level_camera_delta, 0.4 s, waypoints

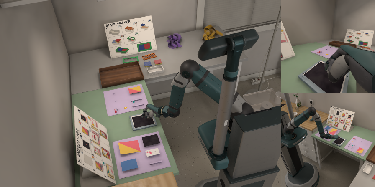R -97 1303 1228, -68 73 -7, -39 -28 88, 0, tips 21 44 81, 17 49 125, 6 44 75. Base. Camera 1360, -6 67 74, 100 9 0

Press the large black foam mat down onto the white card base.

R505506477537480489501t500500500i500499499m500500500 B500500500
